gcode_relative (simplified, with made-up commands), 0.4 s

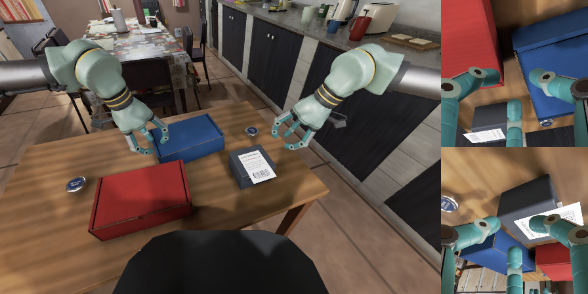R 513 -195 150, 12 37 -92, -79 59 14, 37, tips 0 -26 146, 23 13 147, -23 13 147. L 491 197 150, 12 -20 -97, 76 64 -3, 37, tips 0 27 147, 23 -13 147, -23 -13 147. Base. Head 0 45. Camera 107 -1 517, 70 0 -71, 0 -100 0

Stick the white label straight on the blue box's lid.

T1 G91 G1 X-14.4 Y5.5 Z-2.0 A1.7 B-6.5 C6.4 S37.1
T2 G91 G1 X11.5 Y1.7 Z-1.1 A0.5 B-4.4 C-8.0 S31.5
T2 M100 (thumb) 0.0 -2.4 -1.0
T2 M100 (index) -3.3 2.3 -1.1
T2 M100 (middle) 4.4 2.1 -1.1
M100 (base) 0.1 -0.3 0.0
